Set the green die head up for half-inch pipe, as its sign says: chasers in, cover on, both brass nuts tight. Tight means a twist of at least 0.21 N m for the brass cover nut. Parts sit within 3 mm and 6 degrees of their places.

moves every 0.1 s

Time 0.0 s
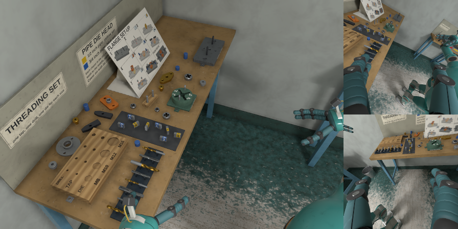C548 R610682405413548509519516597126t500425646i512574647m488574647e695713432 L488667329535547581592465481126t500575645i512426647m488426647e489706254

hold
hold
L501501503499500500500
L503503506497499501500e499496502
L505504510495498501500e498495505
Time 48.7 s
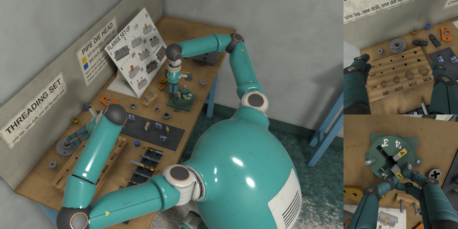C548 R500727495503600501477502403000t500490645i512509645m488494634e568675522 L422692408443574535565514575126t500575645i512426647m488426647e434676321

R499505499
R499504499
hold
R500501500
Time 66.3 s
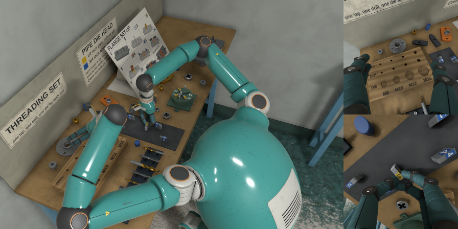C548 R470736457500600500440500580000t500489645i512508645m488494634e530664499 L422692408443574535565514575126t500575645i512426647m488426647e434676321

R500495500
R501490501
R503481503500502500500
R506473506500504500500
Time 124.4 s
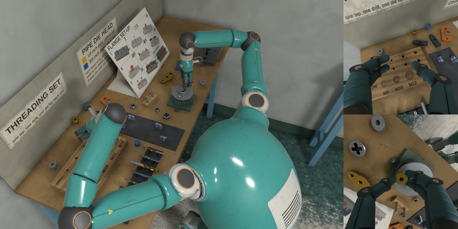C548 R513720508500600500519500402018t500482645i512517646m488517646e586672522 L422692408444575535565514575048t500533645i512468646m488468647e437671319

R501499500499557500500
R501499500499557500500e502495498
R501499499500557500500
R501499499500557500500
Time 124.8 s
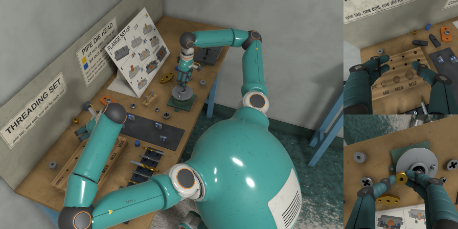C548 R513720508500600500438500421018t500482645i512517646m488517646e587671521 L422692408443575535565514575048t500533645i512468646m488468647e437671319

R501499499499556500500
R501499498499556500500e501495498
R501499498500557500500
R500499498500557500500
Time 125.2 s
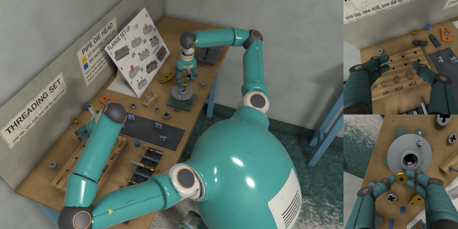C548 R514720508500600500400500494018t500482645i512517646m488517646e587669521 L422691408443575535565514575048t500533645i512468646m488468647e437671319

R500500498499556500500e500495498
R500500498499556500500
R499499498500557500500
R499499498500557499500e499495498
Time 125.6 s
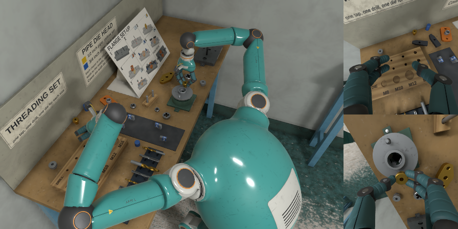C548 R514720507500600500430500571018t500482645i512517646m488517646e587668520 L422692408443575535565514575048t500533645i512468646m488468647e438671319

R499499498500555500500
R499499498500547500500
R499500498499537500500
R499500499499527500500
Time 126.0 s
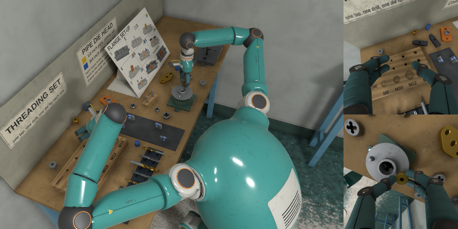C548 R513720507500600500486500599018t500482645i512517646m488518647e587667520 L422691408443575535565514575048t500533645i512468646m488468647e437671319

R499499499500519500500e500495498
R499499499500510500500
hold
R500500499500501500500
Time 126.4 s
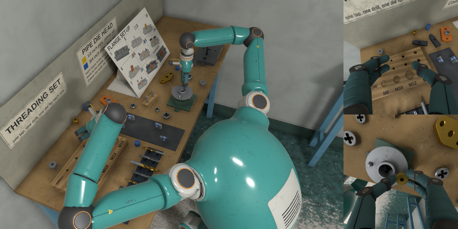C548 R513720507500600500498500600018t500482645i512517646m488519647e587665519 L422692408443575535565514575048t500533645i512468646m488468647e437671319

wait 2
Rt500511496i500492497m500488496
Rt500504499i500497499m500496499
Rt500499500i500501500m500501500
Rt500498500i500502500m500501500
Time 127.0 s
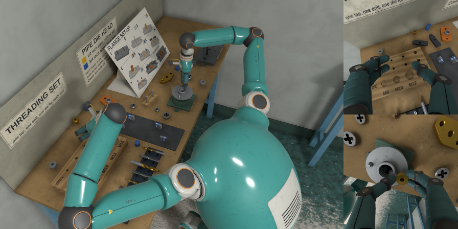C548 R513720507500600500499500600020t500482645i512518646m488520647e587665519 L422692408443575535565514575048t500533645i512468646m488468647e437671319

hold
R501500500
R501499500500497500500
R501496500500481500500
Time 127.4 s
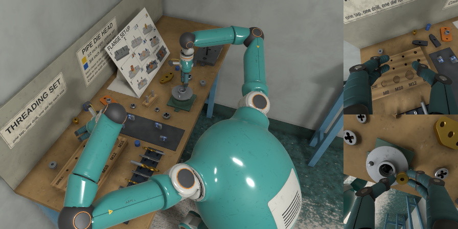C548 R513720507500600500493500600024t500480645i512520647m488522647e587665519 L422692408444575535565514575048t500533645i512468646m488468647e437671319

R501492501500464500500
R500494501500457500500i500498500
R500498501500459500500
R500500501500474500500i500501500
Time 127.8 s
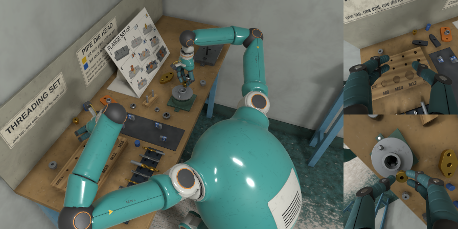C548 R514718507500600500439500579022t500480645i512519647m488521647e587667520 L422692408443575535565514575048t500533645i512468646m488468647e438671319

R500500500500490500500t500499501i500501500
hold
hold
Rt500499500
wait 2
Rt500505500i500495500m500494500
